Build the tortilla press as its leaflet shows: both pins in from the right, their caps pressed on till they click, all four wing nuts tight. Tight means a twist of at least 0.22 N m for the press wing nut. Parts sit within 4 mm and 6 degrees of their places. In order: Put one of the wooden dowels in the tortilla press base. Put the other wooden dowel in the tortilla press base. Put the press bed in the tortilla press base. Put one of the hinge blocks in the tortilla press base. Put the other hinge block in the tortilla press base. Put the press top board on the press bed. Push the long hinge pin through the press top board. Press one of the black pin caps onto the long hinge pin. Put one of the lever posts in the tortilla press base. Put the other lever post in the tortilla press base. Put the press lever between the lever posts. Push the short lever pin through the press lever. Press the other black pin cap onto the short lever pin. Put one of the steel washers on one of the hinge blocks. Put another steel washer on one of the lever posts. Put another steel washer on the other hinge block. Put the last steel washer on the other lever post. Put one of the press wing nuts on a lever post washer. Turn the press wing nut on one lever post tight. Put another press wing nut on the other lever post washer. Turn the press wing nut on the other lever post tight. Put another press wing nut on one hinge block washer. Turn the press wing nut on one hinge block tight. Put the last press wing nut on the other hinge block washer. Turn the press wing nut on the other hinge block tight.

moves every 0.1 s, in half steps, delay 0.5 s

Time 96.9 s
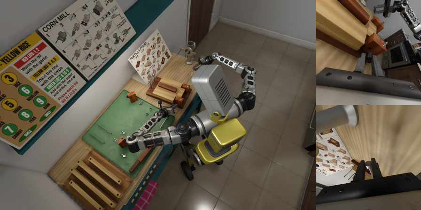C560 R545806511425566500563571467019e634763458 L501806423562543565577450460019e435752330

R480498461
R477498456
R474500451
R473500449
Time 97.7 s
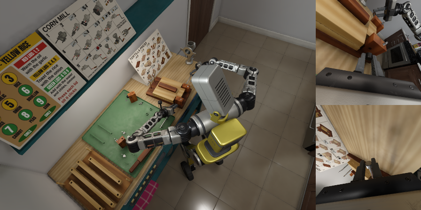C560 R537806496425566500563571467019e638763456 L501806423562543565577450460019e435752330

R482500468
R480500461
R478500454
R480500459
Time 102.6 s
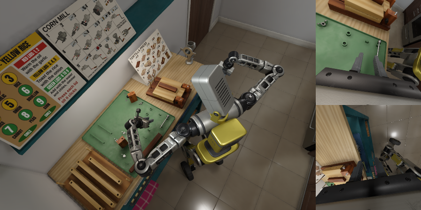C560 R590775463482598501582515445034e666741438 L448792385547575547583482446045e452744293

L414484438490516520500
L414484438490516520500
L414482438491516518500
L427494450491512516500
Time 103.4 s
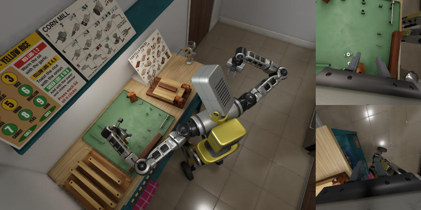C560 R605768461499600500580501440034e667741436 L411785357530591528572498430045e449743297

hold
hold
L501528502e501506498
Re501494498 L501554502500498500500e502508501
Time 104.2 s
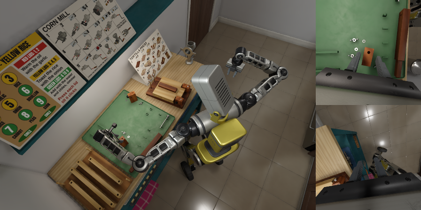C560 R605769461499600500580501440034e667741436 L401787350525594523568500426045e448743299

L500500500
L500498500500500500460
L500498500500500500460
L500500500500500500470
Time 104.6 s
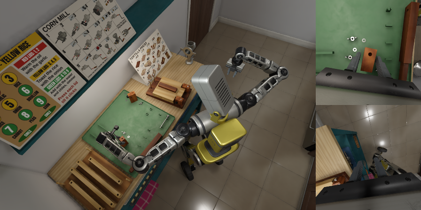C560 R605769461499600500580501440034e668740435 L401798350525594523568500427045e448744298

hold
L499496502
L503478511498496499500
L510458524498490501500
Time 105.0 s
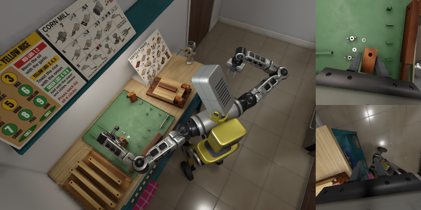C560 R605769461499600500580501440034e668740435 L401798350525594523568500427029e448744298

L522458548496478501500
L530468569491468502500
L534474578491466502500
L533476580493464502500
L534476578493464502500
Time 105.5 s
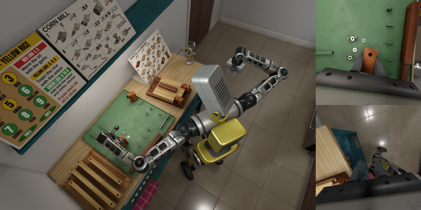C560 R605768461499600500580501440034e668740435 L402795352524594523570499429030e448743298

L534476578496464501500
L534476578496464501500
L534474578495464503500
L534474578497462503500
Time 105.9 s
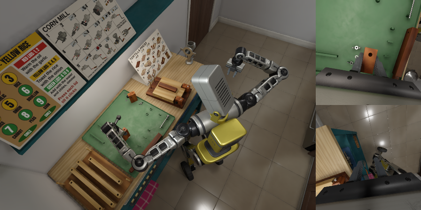C560 R605769461499600500580501440034e668740435 L408788367517596522585497447030e446743302

L534474578498462501500
L534476578498464501500
L534476578499464504500
Re498500499 L532474578499462504500e482492572
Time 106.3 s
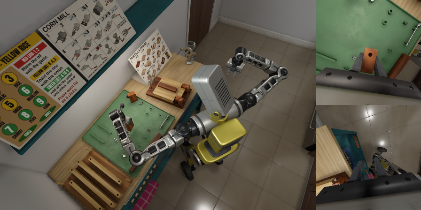C560 R605769461499600500580501440034e668740435 L416783385510597522596497472030e441743310

L532474578501462502500
L534474578501464502500
L534476578501464504500
L534474578501462504500
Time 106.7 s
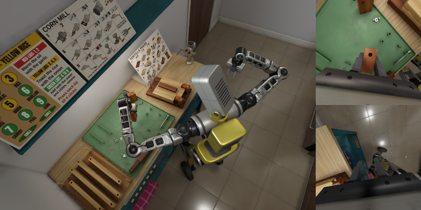C560 R605769461499600500580501440034e668740435 L424777402501598521600498500030e436744325

L534474578503462503500
L534474578503464503500
L534474578505464504500
L534474578505464504500
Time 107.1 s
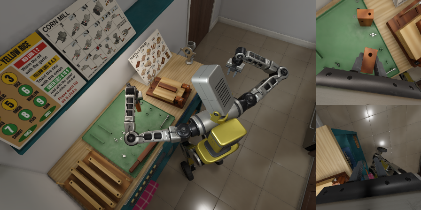C560 R605769461499600500580501440034e668740435 L431772420493598520596501528030e433741343

L535474576505464505500
L535474576507464506500e538470577
L534476578509464505500
L534474578509466505500
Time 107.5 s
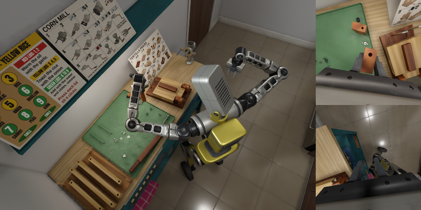C560 R605769461499600500580501440034e668740435 L439766437485597519584503554030e436738363

L533478576507468504500
L522492560507476504500
L511508541505486504500
L503510519502494501500
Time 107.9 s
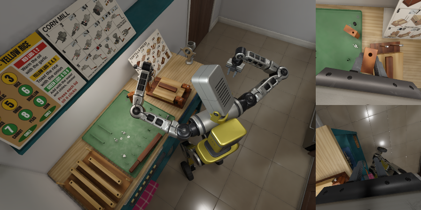C560 R605768461499600500580501440034e668740435 L446761454476596517565502576030e445732381

L500504506
hold
hold
L501508498
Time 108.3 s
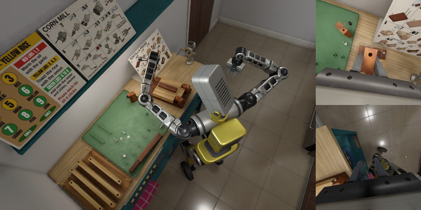C560 R605769461499600500580501440034e668740435 L452758469470594516548500588030e456729394

L501518498
L501520498
L500522500
L500536500
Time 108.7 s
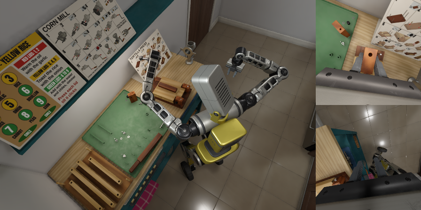C560 R605769461499600500580501440034e668740435 L453759471470594516546500589030e456729395

L500554500
L500562500
L500562500501500498500
L500562500502500499500
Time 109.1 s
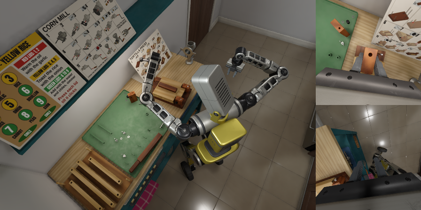C560 R605769461499600500580501440034e668740435 L453763471470594516546500589030e455732394

L500562500
L502556501
L502548501
L502536501
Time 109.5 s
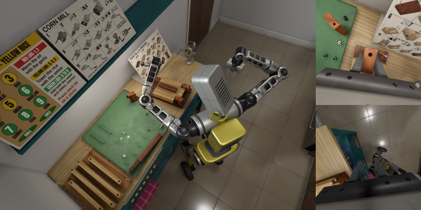C560 R605769461499600500580501440034e668740435 L453776471470594516546499589030e453738393

L502524501
L500510500498500499500
L500502500496500501500
L500502500498500501500
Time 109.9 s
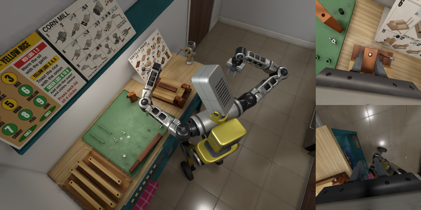C560 R605769461499600500580501440034e668740435 L452789471470594517546499589030e452744392

L500504500500500500500
hold
L500504500
hold
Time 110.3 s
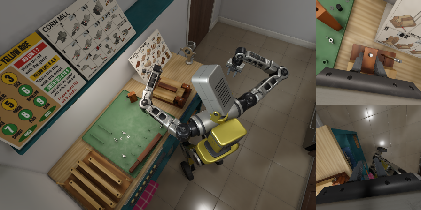C560 R605769461499600500580501440034e668740435 L453792471470594516546500589030e452746392

hold
L500504500500500500515
hold
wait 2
L500482500
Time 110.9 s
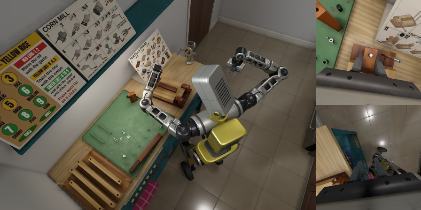C560 R605769461499600500580501440034e668740435 L453792471470594516546500589030e452746392

L500450500
L495434495498506499500
L487440488496514499500
L477462479495522496500
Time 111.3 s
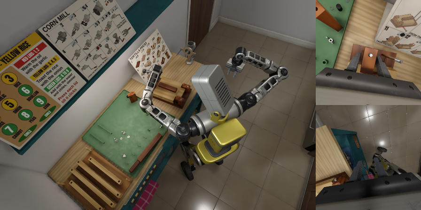C560 R605769461499600500580501440034e668740435 L453793471470594516546500589045e452746392

L470484473493532496500
L468496472491536495500
L469502470491536495500
L469504470493536496500
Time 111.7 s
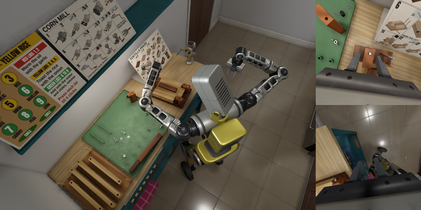C560 R605769461499600500580501440034e668740435 L452782470470594516549501587045e452742392

L467504470495538495500
L467502470495538495500
L467502470495536496500
L469504470495536496500
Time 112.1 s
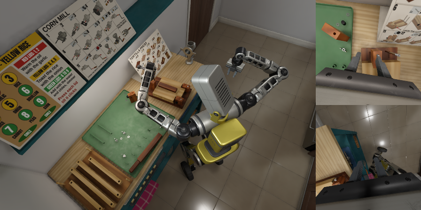C560 R605769461499600500580501440034e668740435 L445779463478596517571504570045e446740384

L469504470495538496500
L467502470497538495500
L467502470499538496500
L467502470499538496500
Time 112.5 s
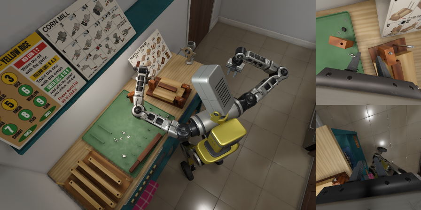C560 R605769461499600500580501440034e668740435 L437779456487597518588503547045e441741376

L467502470499538496500
L469502470501536496500
L469502470501536496500
L467504470502538499500
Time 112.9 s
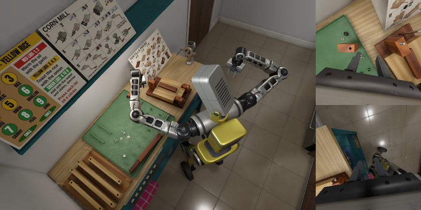C560 R605769461499600500580501440034e668740435 L430780450495598518598501519045e438742369

L468504468503538497500
L468502468503538497500
L469500470503538497500
L469502470505538497500
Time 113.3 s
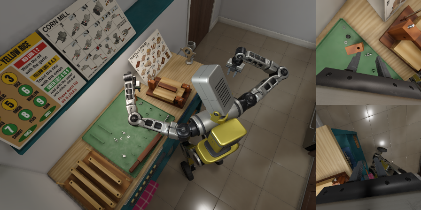C560 R605769461499600500580501440034e668740435 L423780443504598519600498491045e437743364

L467502470505536497500
L467502470507536496500
L469502470507538496500
L467502470507538498500
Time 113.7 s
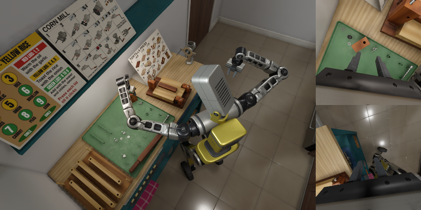C560 R605769461499600500580501440034e668740435 L416781436512597519592496462045e435744361

L468500472509536498500
L472502473509532496500
L475502476507528498500
L483500485504518499500
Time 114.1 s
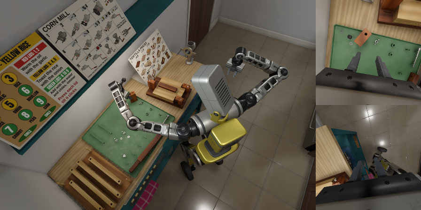C560 R605769461499600500580501440034e668740435 L408781429520596519578496437045e435744359

L493500494502508501500
hold
hold
B500500499
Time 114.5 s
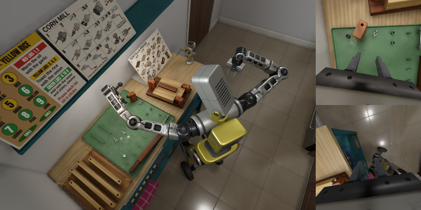C560 R605769461499600500580501440034e668740435 L402782423528594520560499420045e436743361

B500500489
B500500472
R502500501 L503500503 B500500457
R504500499500502500500 B500500452
R502500499 L501500502 B500500458
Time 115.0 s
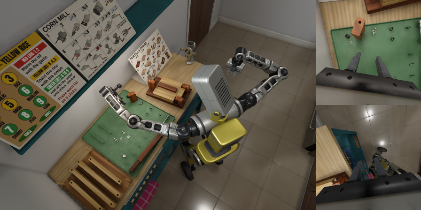C560 R605769461499600500580501440034e668740435 L401782423528594520557500418045e436743362

B500500474
R498500501 L499500498
L497500495
L497500497
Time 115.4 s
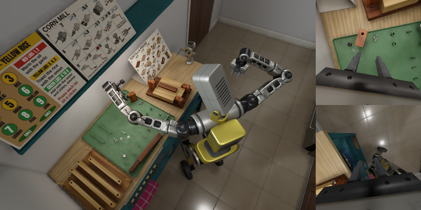C560 R615769456499600500574501433034e676740423 L409782438530594517549500413045e437743376

R500500500
hold
hold
hold
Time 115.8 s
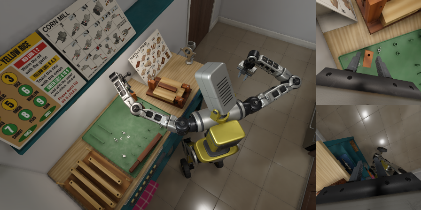C560 R622769453499600500569501428034e679740417 L414782448531594515543500410045e438743382

L497524497
L495548495499498502500
L495560495
L499560496
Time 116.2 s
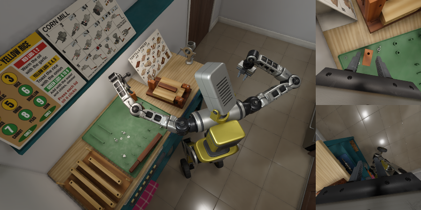C560 R621768453499600500569501428034e679740418 L414782448531594515543500410045e438743382

L501548498
L500532500
L500516500
L500506500
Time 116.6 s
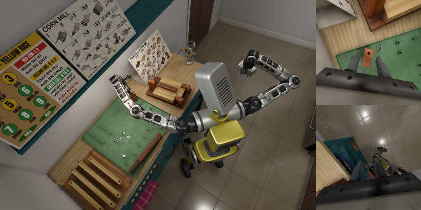C560 R621768453499600500569501428034e679740418 L413789447530594515544500410045e438745380

hold
L500500500500500500460
L500498500500500500460
L500500500500500500460
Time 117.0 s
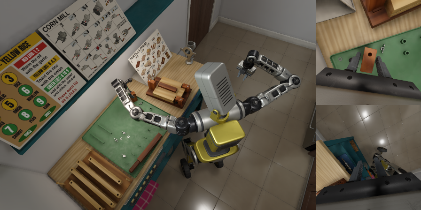C560 R621768453499600500569501428034e679740418 L413798447530594515544500410045e437750379

L500500500500500500490
L500494500500500500490
L500466500500500500490
L504432499
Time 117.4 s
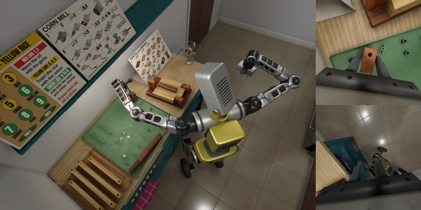C560 R621768453499600500569501428034e679740418 L413798447530594515544500410029e437750379

L517410499
L530404496500498500500
L537424494496486501500
L541452495491472502500
L543470496491466504500
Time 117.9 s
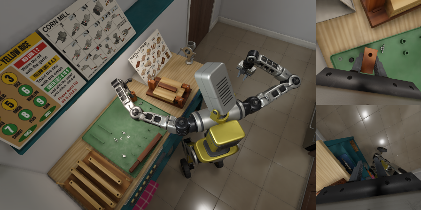C560 R621768453499600500569500428034e679740418 L413793447530594515544500410030e437747379

L547476495491464504500
L554480492493464504500
L558484492493464504500
L560488492493462502500
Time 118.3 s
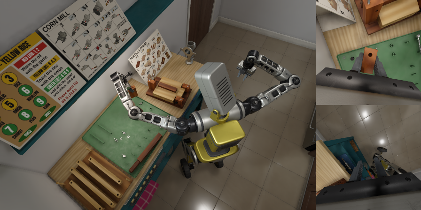C560 R622768453499600500569501428034e679740418 L420775446528595515551499414030e436742374

L562488493493462502500
L562490493495462505500
L559490496495462505500
L554490501495462503500
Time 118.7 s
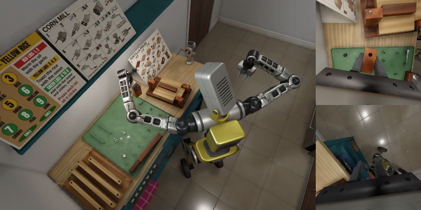C560 R621768453499600500569500428034e679740418 L431771444520597515572496431030e434742369

L549490503497462503500
L543490508497462503500
L540488511499462504500e507484525
L537488517499464504500
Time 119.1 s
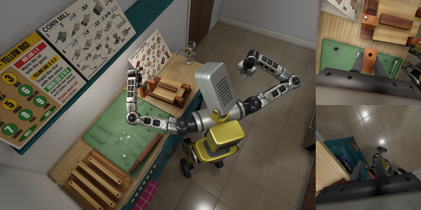C560 R621768453499600500569500428034e679740418 L444769443513598516588496452030e434742367

L532490519499464504500
L525490524501462504500
L519490528501462504500
L516488532503462505500
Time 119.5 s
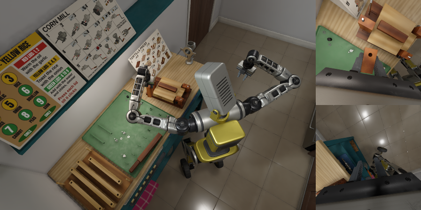C560 R621768453499600500569501428034e679740418 L456766444504599516599498483030e435740372

L513488535503462505500
L509490540503462503500e521474535
L504490545505464504500e522466531
L497488547507464506500e525478536
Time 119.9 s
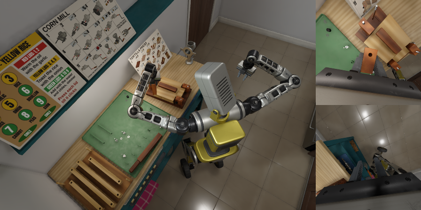C560 R621769453499600500569501428034e679740418 L462764448497599516600501508030e437738378

L495488548507462506500e528486541
L494488552507462504500
L494488552507464504500
L494490552509464505500
